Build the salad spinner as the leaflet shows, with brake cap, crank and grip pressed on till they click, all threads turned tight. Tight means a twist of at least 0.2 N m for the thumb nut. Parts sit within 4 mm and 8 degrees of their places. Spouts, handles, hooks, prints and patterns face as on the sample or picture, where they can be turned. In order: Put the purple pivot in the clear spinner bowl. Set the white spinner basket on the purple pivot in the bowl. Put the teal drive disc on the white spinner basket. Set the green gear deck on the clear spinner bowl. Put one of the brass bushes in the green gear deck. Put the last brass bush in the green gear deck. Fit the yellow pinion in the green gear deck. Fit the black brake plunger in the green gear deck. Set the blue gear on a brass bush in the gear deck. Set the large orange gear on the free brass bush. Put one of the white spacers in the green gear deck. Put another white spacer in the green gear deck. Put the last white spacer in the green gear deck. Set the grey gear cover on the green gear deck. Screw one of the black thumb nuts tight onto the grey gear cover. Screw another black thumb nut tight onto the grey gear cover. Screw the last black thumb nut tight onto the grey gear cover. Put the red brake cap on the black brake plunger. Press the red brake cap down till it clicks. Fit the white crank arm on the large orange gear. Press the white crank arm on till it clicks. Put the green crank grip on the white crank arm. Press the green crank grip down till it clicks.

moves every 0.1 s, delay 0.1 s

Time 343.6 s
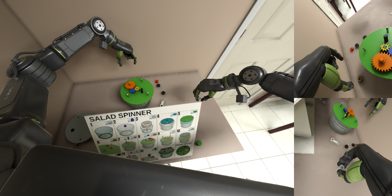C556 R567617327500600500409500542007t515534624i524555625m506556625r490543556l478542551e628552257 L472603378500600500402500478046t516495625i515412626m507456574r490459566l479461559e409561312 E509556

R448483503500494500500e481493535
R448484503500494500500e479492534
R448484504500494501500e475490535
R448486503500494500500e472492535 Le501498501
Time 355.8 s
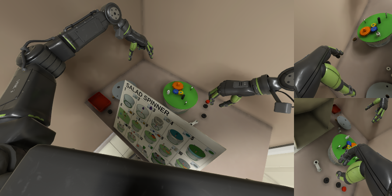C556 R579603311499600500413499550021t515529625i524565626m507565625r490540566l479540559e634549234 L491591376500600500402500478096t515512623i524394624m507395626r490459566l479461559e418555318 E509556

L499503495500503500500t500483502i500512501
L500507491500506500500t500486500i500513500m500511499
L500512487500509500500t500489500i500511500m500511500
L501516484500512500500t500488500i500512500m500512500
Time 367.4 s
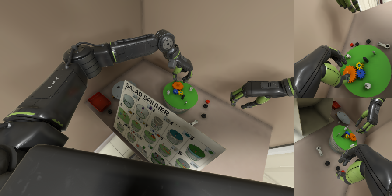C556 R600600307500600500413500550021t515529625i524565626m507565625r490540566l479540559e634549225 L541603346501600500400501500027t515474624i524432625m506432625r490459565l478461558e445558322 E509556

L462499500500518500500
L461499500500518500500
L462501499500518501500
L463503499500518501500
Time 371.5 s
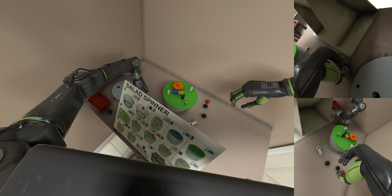C556 R600600308500600500413500550021t515529625i524565626m507565625r490540566l479540559e634549225 L487647346500600500463500593010t514468625i524442626m506444626r490459566l479461559e435579316 E509556

Lt501489497i499505499r500500497l500500497
Lm500502499
Lt502492498m500503499r500500497l501500497
Li498506498m500504499r500500497
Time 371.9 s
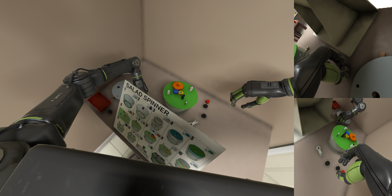C556 R600600308500600500413500550021t515529625i524565626m507565625r490540566l479540559e634549225 L487647346500600500463500593007t514464624i524442626m506442625r490459563l479461557e435579316 E509556

Ll501499498
Lr500500497l500500498
L499497499t502491497l500500498
L499493499r500500497l500500498
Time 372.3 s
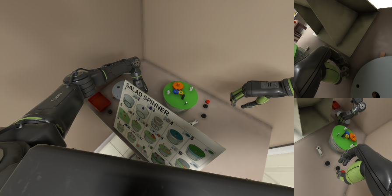C556 R600600308500600500413500550021t515529625i524565626m507565625r490540566l479540559e634549225 L487647346500600500463500593007t514465624i524442626m506443625r491460560l479460554e435579316 E509556

L499483499500499500500l500499498
L500471500500498500500i499507498m500504498r499499498
L504461502500496500500l500499499e494481506
L507453505500492500500t502490497l500499499e496477507
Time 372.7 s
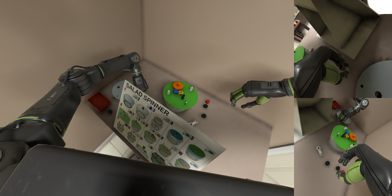C556 R600600308500600500413500550021t515529625i524565626m507565625r490540566l479540559e634549225 L488638346500600500462500592007t514465624i524443626m506443625r490459557l479459552e433577317 E509556

L511450507500488500500r500499499e499478507
L515450509500486500500e503479506
L518452510500486500500r500498499e508480506
L521452511500486500500t502489497e512478506
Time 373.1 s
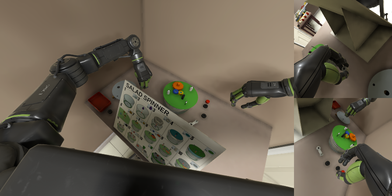C556 R600600308500600500414500550021t515529625i524565626m507565625r490540566l479540559e634550225 L493618350500600500446499584007t514465624i524443626m506443625r490458556l478459551e432567320 E509556

L523454511500485499500i498507497m500504498e514478506
L525455511500485499500
L528457510500485500500
L530460508500485500500
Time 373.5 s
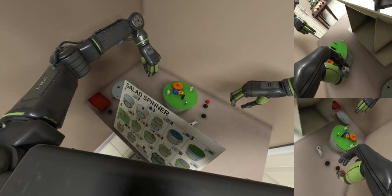C556 R600600308500600500413500550021t515529625i524565626m507565625r490540566l479540559e634549225 L504598356500600500429500570007t514465624i524443626m506443625r490457556l478459551e437558322 E509556

L535465505500486500500
L540472502500486500500
L543481495501485500500e525486500
L545490487501485499500e517491499
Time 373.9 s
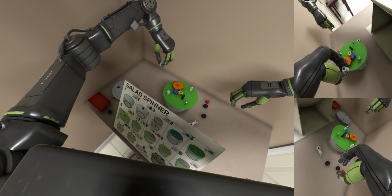C556 R600600307500600500413500550021t515529625i524565626m507565625r490540566l479540559e634550225 L521585358499600499415500553007t514465624i524443625m506443625r490457556l478459551e449550323 E509556

L542499479501486499500e510499499
L536506472500486499500
L530510467500486499500
L524515465500487499500
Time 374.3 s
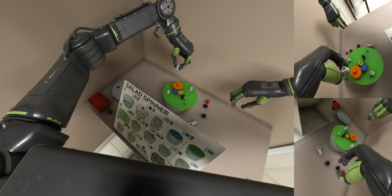C556 R600600308500600500413500550021t515529625i524565626m507565625r490540566l479540559e633549225 L538585348499600500406500534007t514465624i524443625m506443625r490457556l478459551e453548323 E509556

L519518464500488499500
L515519465500488499500
L512522467500488500500e496501500
L509524470500489500500t503489497
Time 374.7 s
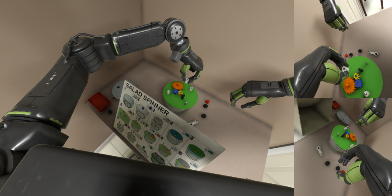C556 R600600308500600500413500550021t515529625i524565626m507565625r490540566l479540559e633549225 L547593333500600500401500516007t514465624i524443625m506443625r490457556l478459551e450552323 E509556

L507526474500489500500
L505529478500490499500
L503527484500492499500
L501520491500495500500
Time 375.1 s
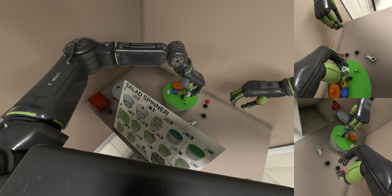C556 R600600308500600500413500550021t515529625i524565626m507565625r490540566l479540559e633549225 L550606323500600500400500501007t514465624i524443626m506443625r490457556l478459551e450553323 E509556

L500511496
L499504498
L499500499
hold
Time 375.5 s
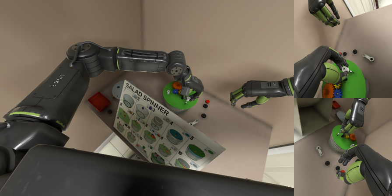C556 R600600308500600500413500550021t515529625i524565626m507565625r490540566l479540559e633549225 L550610322499600500400499498007t514465624i524443626m506443625r490457556l478459551e450556323 E509556

hold
L498501499
L498504499
L498505499499500500500
L498505499
L498505499
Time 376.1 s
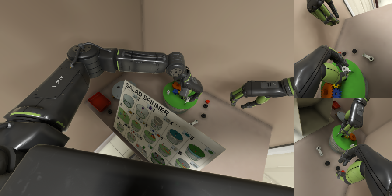C556 R600600308500600500413500550021t515529625i524565626m507565625r490540566l479540559e633549225 L550612322499600500400499498007t514465624i524443626m506443625r490457556l478459551e450557323 E509556

L499505499
L499506499
L499508499
L499511499
